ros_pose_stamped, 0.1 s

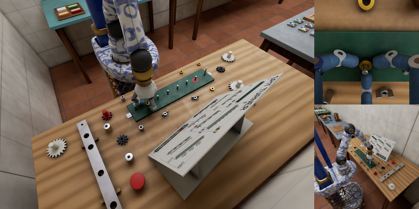R 408 -59 859, 0 0 -100, 52 86 0, 25, tips 0 -22 132, 17 9 132, -17 10 132. Base. Camera 778 -216 1423, -50 28 -82, 54 84 -5
pose: {position: {x: 0.4081, y: -0.0588, z: 0.8586}, orientation: {x: -0.269, y: -0.963, z: 0.000, w: 0.001}}
gripper: {position: 0.0247}
thumb: {thumb_x: 0.0000, thumb_y: -0.0220, thumb_z: 0.1321}
index: {index_x: 0.0169, index_y: 0.0094, index_z: 0.1317}
middle: {middle_x: -0.0171, middle_y: 0.0098, middle_z: 0.1320}
base: {forward: 0.0000, left: 0.0000, turn_left: 0.000}

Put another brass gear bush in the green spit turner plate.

pose: {position: {x: 0.4028, y: -0.0455, z: 0.8804}, orientation: {x: -0.244, y: -0.970, z: 0.000, w: 0.001}}
gripper: {position: 0.0379}
thumb: {thumb_x: 0.0000, thumb_y: -0.0270, thumb_z: 0.1320}
index: {index_x: 0.0239, index_y: 0.0134, index_z: 0.1328}
middle: {middle_x: -0.0233, middle_y: 0.0132, middle_z: 0.1320}
